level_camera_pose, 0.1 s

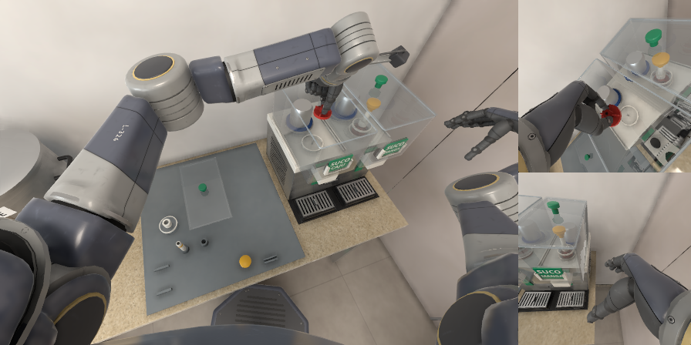R 544 463 405, -50 87 1, 2 0 100, 96, tips 15 -12 123, 21 106 124, 4 106 125, -13 107 122, -28 104 102. L 170 402 465, 5 100 -5, 1 -5 -100, 4, tips 15 -33 124, 16 -58 125, 6 -45 63, -10 -43 56, -22 -42 51. Base. Head 6 57. Camera 819, 0 84 54, 100 0 0
R636616351450587501502500600096t500500500i500500500m500500500r500500500l500500500 L542600366505600495501495400004t500500500i500500500m500500500r500500500l500500500 B500500500 E500500

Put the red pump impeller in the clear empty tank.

L544611371505600497504497400000t504468484i507531483l501501500
